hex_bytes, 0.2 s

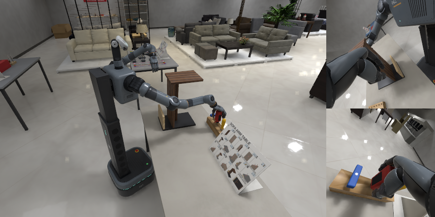R 487 911 1233, 3 100 3, 100 -3 -2, 65, tips 16 6 124, 27 86 125, 6 90 125, -16 87 121. L -103 602 1577, 3 99 -12, -30 12 95, 10, tips 17 -34 123, 25 -60 124, 6 -60 125, -14 -61 120. Base. Camera 1799, -1 56 83, 100 1 0

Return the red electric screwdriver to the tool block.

80080080080080080043980B7D17FF80683A8008008267FF80582C801800800800800800800E49800800800800800800800800800800800800800800800
